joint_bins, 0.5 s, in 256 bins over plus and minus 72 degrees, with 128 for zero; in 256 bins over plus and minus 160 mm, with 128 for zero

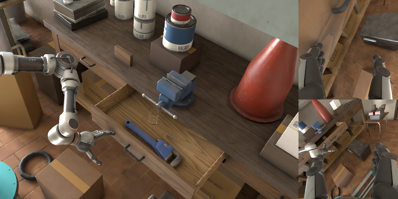R joints 33 9 -15 124 56 -84 104, 609 -56 253, 43 82 -37, 72 -56 -41, 126, tips 0 -75 145, 23 74 147, 0 74 147, -23 74 147. L joints 39 67 -57 112 -161 91 -34, 523 521 1, 42 63 -65, 35 -77 -53, 126, tips 0 76 145, 23 -72 147, 0 -72 148, -23 -72 147. Torso joints 559. Camera 1127 57 1138, -42 54 -73, 74 67 7

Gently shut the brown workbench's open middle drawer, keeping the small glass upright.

128 128 128 128 128 128 128 255 128 128 128 128 128 128 128 128 128 128 128 128 125 138 129 114 128 110 126 255 128 128 128 128 126 127 128 126 127 128 127 127 128
